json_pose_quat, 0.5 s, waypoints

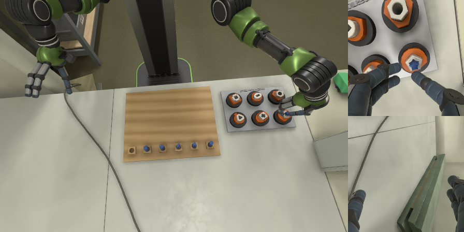R 460 -316 255, 82 -21 -53, 51 -13 85, 126, tips 0 -75 146, 12 74 147, -12 74 147. L 545 528 88, -2 -7 -100, 39 92 -7, 16, tips 0 17 145, 12 -16 147, -12 -16 147. Base. Camera 771 99 742, -36 -3 -93, 7 100 -6
{"right": {"position": [0.460, -0.316, 0.255], "rotation": [0.384, 0.690, 0.535, 0.299], "gripper": 0.126, "thumb": [0.000, -0.075, 0.146], "index": [0.012, 0.074, 0.147], "middle": [-0.012, 0.074, 0.147]}, "left": {"position": [0.545, 0.528, 0.088], "rotation": [0.001, -0.201, -0.979, 0.036], "gripper": 0.016, "thumb": [0.000, 0.017, 0.145], "index": [0.012, -0.016, 0.147], "middle": [-0.012, -0.016, 0.147]}, "base": [0.000, 0.000, 0.000]}

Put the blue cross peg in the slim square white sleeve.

{"right": {"rotation": [0.384, 0.691, 0.535, 0.299]}, "left": {"position": [0.579, 0.337, 0.094], "rotation": [0.004, -0.250, -0.968, 0.031], "gripper": 0.019, "thumb": [0.000, 0.019, 0.145], "index": [0.012, -0.018, 0.147], "middle": [-0.012, -0.017, 0.147]}}
